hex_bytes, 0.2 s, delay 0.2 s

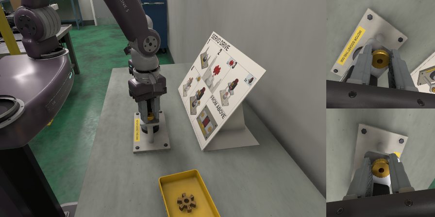R -53 367 518, -1 100 -1, -86 -1 -52, 29. L -73 366 671, 0 100 0, 86 0 52, 29. Base. Camera 489, -2 55 83, 100 4 0

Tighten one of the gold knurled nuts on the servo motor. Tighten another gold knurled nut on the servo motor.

7F281E8017FA808DB8FFF7F481F7FB8057FBDA5FFF800800800
